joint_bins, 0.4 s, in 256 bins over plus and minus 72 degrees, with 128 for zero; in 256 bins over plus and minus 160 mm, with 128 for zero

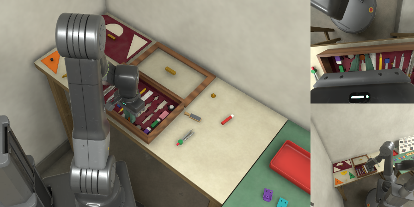R joints -70 25 119 1 37 -145, 221 266 35, -2 -2 -100, -57 82 0, 16. Torso joints 370. Base. Camera 109 -518 1148, 16 59 -79, 97 -25 0

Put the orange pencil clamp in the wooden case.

128 129 129 128 126 126 0 128 128 128 128
